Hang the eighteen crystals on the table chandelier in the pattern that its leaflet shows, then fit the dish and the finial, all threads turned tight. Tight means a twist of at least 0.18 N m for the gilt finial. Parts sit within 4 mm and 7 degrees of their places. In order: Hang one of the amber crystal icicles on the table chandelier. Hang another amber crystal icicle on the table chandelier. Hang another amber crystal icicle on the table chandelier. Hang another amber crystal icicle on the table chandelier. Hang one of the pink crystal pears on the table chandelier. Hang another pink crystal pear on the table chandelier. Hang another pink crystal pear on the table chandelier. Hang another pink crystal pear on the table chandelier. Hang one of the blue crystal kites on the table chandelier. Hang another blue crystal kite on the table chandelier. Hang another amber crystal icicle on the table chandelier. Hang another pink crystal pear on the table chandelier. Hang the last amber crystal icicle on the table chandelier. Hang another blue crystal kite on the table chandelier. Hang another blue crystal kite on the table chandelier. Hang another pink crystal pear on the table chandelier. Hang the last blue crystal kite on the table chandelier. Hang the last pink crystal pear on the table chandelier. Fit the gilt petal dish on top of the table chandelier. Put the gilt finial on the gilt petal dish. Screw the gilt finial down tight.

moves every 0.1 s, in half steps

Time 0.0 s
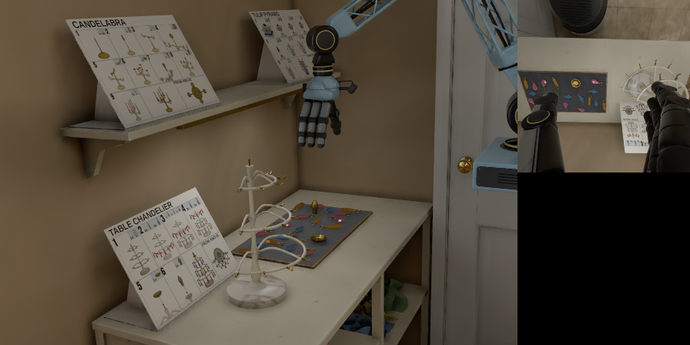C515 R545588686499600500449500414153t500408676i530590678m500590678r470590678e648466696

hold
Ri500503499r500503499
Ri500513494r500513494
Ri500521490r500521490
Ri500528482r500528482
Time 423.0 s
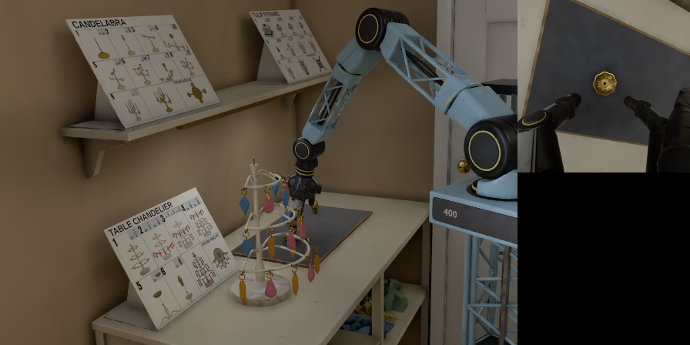C515 R526673737485597518522486596074t500449676i530624658m500546678r470624657e586515671

R523514527473478472500t500501500i500501499m500499500r500501500
R515512520480484475500t500502500
R508508511487490482500t500503500m500502500
R503502504492494489500i500504497
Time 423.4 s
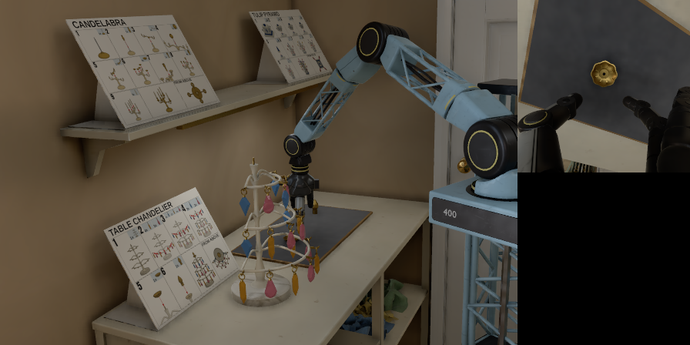C515 R529675740499600504511496599071t500451676i530623659m500545678r470625657e588525678

hold
Ri500502498
Ri500501499
R502502500
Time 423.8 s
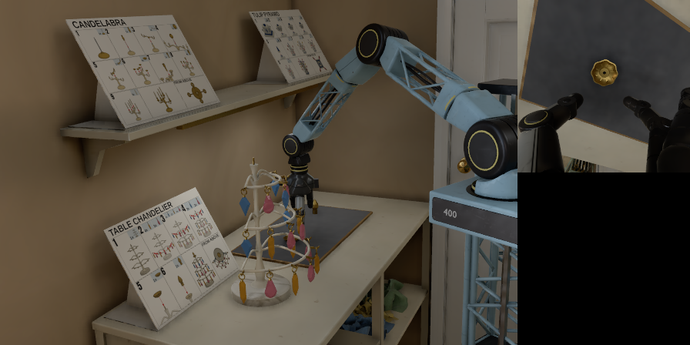C515 R529675741500600503510497599071t500452676i530625657m500545678r470625657e588526679

hold
hold
R500500500
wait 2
R490504500
R480510501500502500500
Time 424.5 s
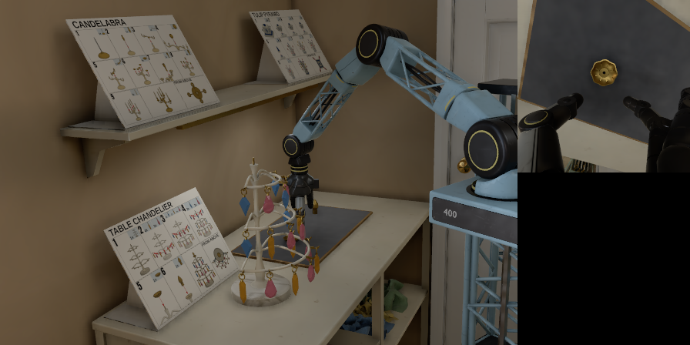C515 R529676741500600503510497599071t500452676i530625657m500545678r470625657e588527679

R468520503500504500500
R462526504500506500500
R462534504
R470538503502504500500e479542508
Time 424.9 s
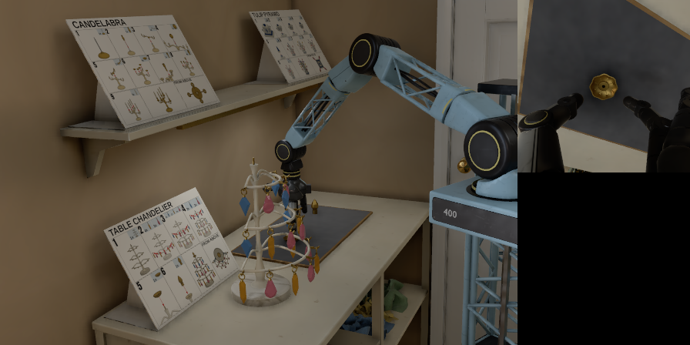C515 R522681741500600503513497599071t500452676i530625657m500545678r470625657e582534680

R482540503e485538509
R494536501
R500526500
R502516498
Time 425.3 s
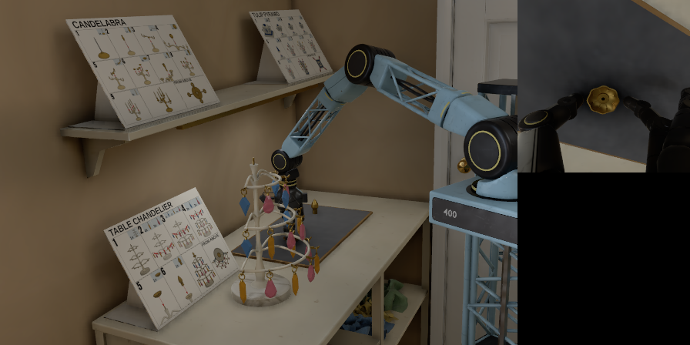C515 R519689742501600503514497599071t500452676i530625657m500545678r470625657e580540681

R502506500
R502504500500500500500
hold
hold
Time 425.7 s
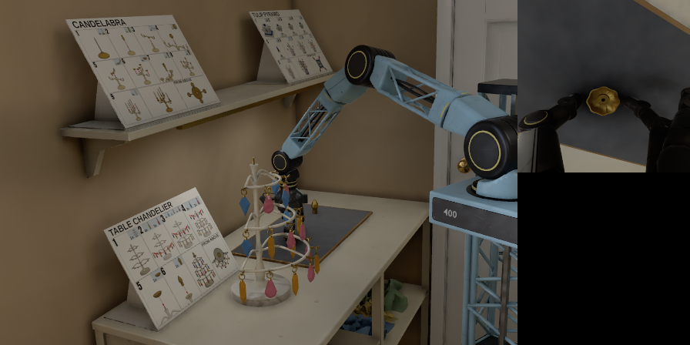C515 R519689742500600503514497599070t500452676i530625657m500545678r470625657e580541681

Rt500504500m500497500
Rt500505500m500495500
hold
R502504500t500505500m500495500
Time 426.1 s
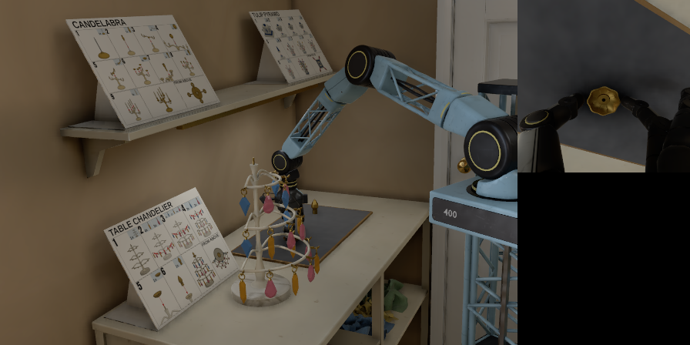C515 R519689742500600503514497599065t500453676i530625657m500541678r470625657e580541681

Rt500505500m500495500
Rt500505500m500495500
Rt500505500m500495500
Rt500505500m500495500
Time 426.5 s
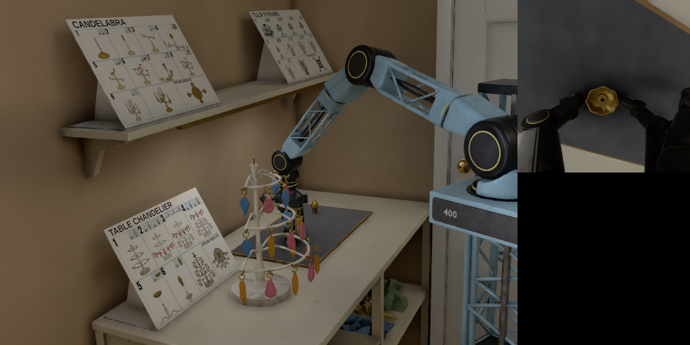C515 R519689742500600503514497599058t500455676i530625657m500536678r470625657e580541681

Rt500505500m500495500
Rt500505500m500495500
Rt500502499m500497499
Rt500506499i500496504m500492498r500496503
Rt500510498i500493506m500487496r500493506
Rt500512498i500493506m500486496r500493506
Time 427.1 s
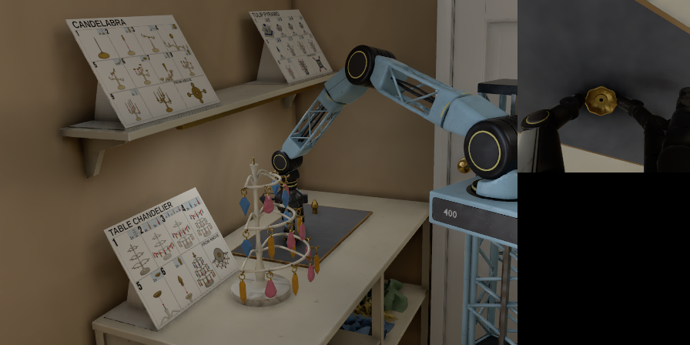C515 R519689742500600503514497599054t500456676i530622659m500532678r470622659e580541681

Ri500492506r500492506
Ri500492506m500487497r500492506
Ri500492506r500492506
Ri500492505r500492505
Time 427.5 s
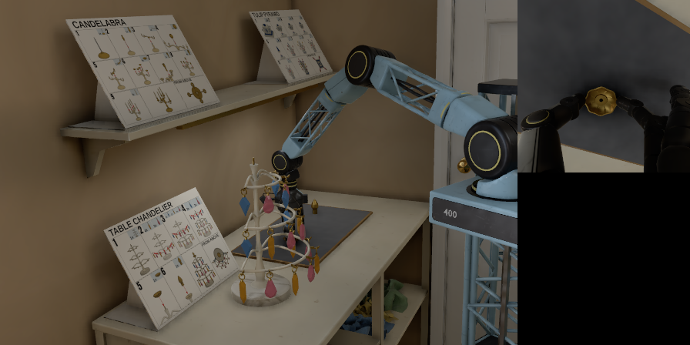C515 R519689742500600503514497599053t500456675i530613666m500532677r470613666e580541681

Ri500492505r500492505
Ri500492505r500492505
Ri500492505r500492505
R500498500i500492504r500492504
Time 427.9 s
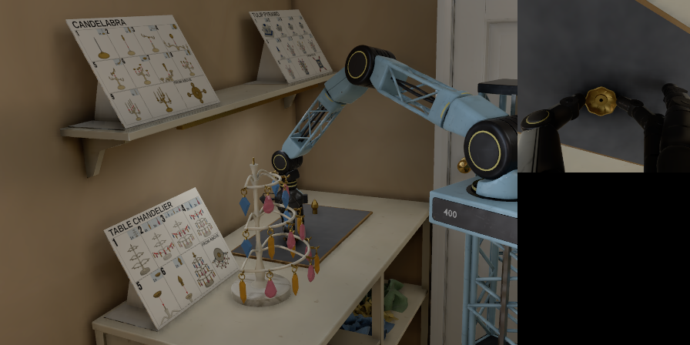C515 R519689742500600503514497599053t500456675i530604672m500532677r470604672e580541681

R500492500
R502476498
R505458493500502502500i500496502r500496502
R512442484500506502500
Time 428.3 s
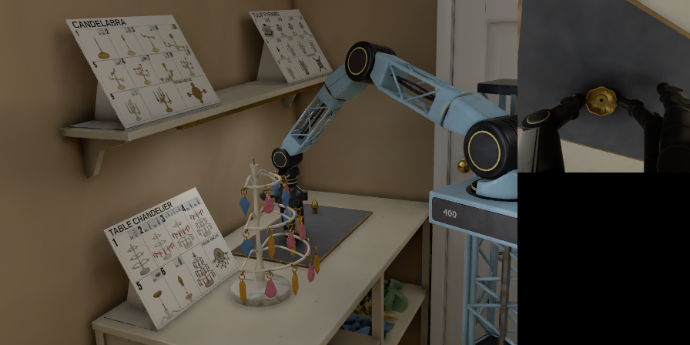C515 R520685741500600503515497599052t500457676i530598675m500532678r470597675e581537680

R521432470500510502500
R525420455500510500500
R533408444500512498500e525400457
R536400433499514496500e528396449
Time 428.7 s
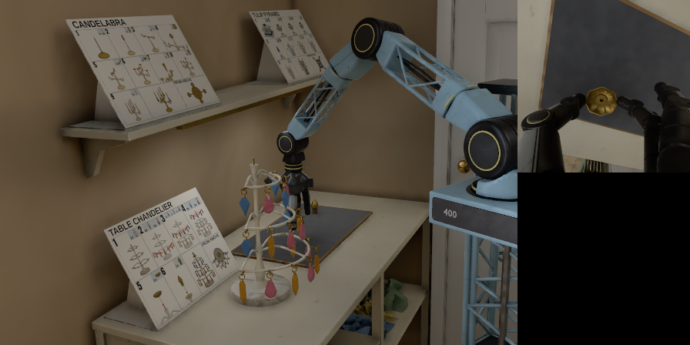C515 R525669733499600504522496597052t500457676i530595677m500532678r470595677e585519673

R537398429497514496500
R534398425497514496500
R532400424497516496500
R530400422497516496500
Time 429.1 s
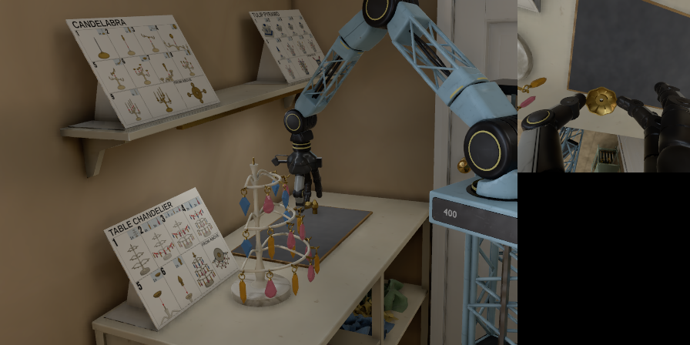C515 R532649718501600504532496595052t500457676i530595677m500532678r470594677e590498659

R527402420497518494500e530418426
R523402417495518495500
R519404416495518497500
R514404413497520496500
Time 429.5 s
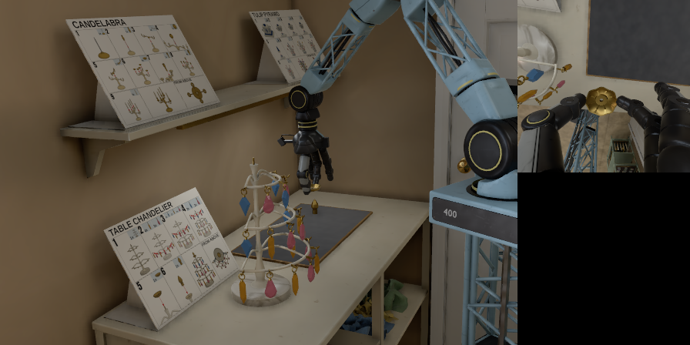C515 R537629702503600503544496590052t500457676i530595677m500532678r470594677e597481643

R512406411497522496500
R505408408497522496500
R499412407495524497500e533452418
R488414405495526497500e532458422
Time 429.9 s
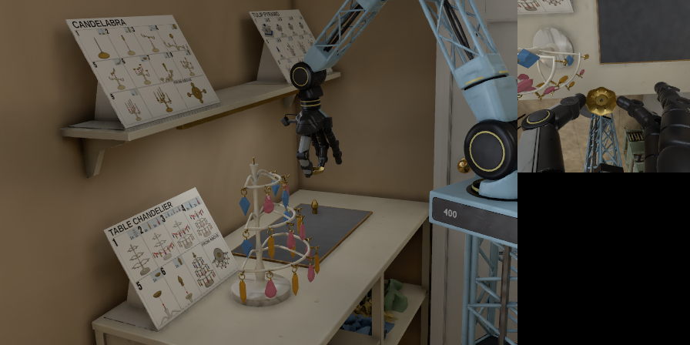C515 R538610683505600501558496581052t500457676i530595677m500532678r470594677e603468623

R482418402498528498500e528464422
R469424400498530498500
R459432399498530498500
R445442402500532500500
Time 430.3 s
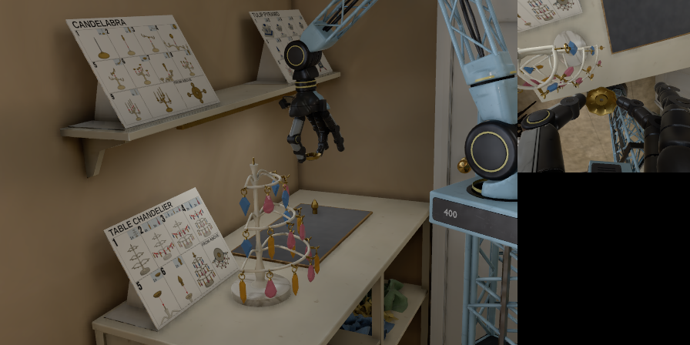C515 R533595663505600500574497567052t500457676i530595677m500532678r470594677e608462608

R434452406500532500500
R422462409500532500500
R413472415500532502500e474504490
R406486424502532502500
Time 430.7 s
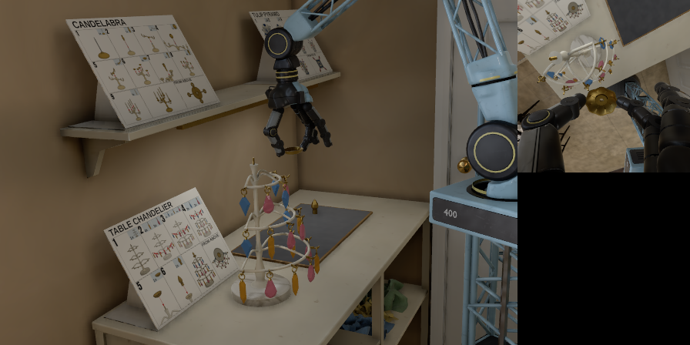C515 R518586644504600500587496548052t500457676i530595677m500532678r470594677e606461601

R406494434502528502500
R414500447502522502500
R433504462500516502500
R458504477500510502500
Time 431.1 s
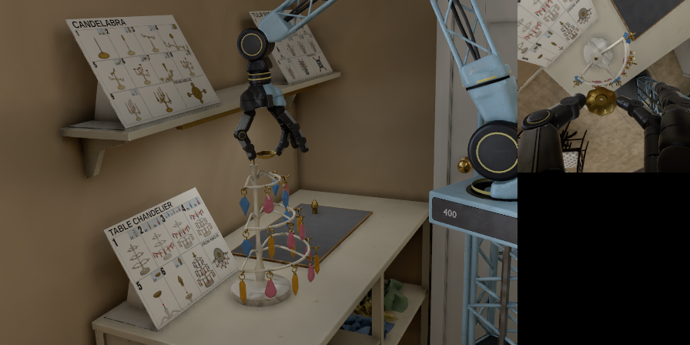C515 R500586633504600501594496533052t500457676i530595677m500532678r470594677e596464601

R476502488500506502500
R487500494
hold
hold
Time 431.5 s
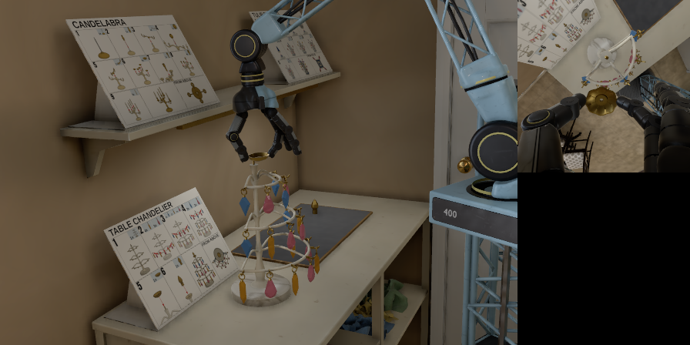C515 R497586631503600501595497530052t500457676i530595677m500532678r470594677e593465601

hold
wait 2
R500496500
hold
hold
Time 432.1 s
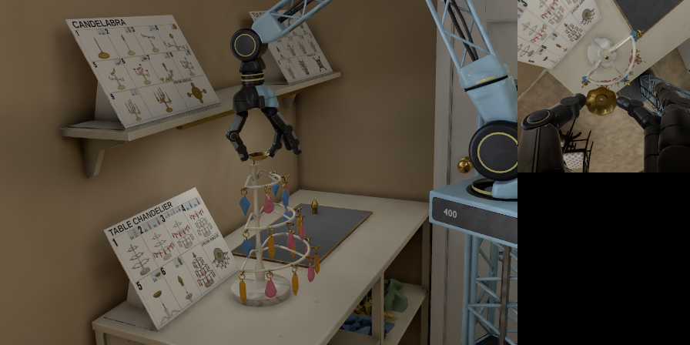C515 R497586631503600501595497530052t500457676i530595677m500532678r470594677e594464601

hold
R500502510
R498502523
R495502533
R494502539e492510524
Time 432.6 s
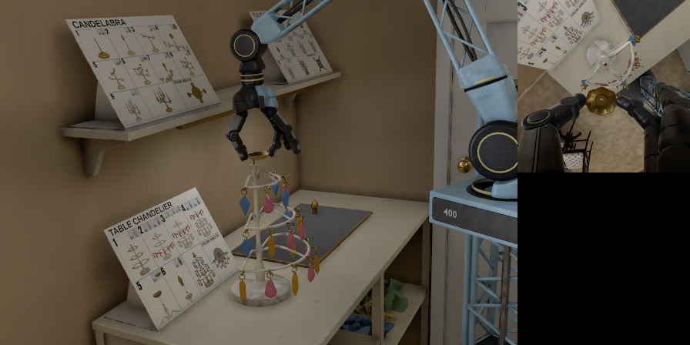C515 R496586635503600501595497530052t500457676i530595677m500532678r470594677e593465603

R494502537
R497502533
R497502521
R498500511
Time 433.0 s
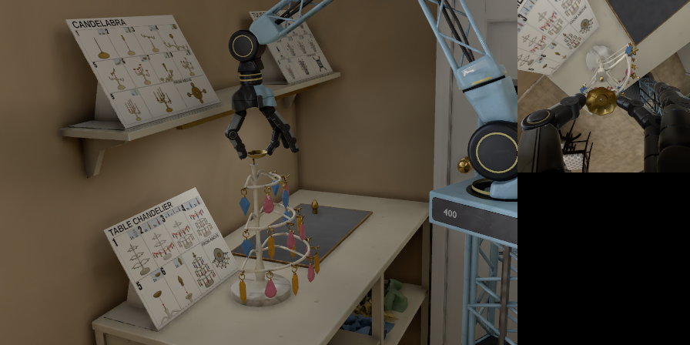C515 R495587641503600501595497530052t500457676i530595677m500532678r470594677e591467606

R499500504
hold
hold
hold
R497498509
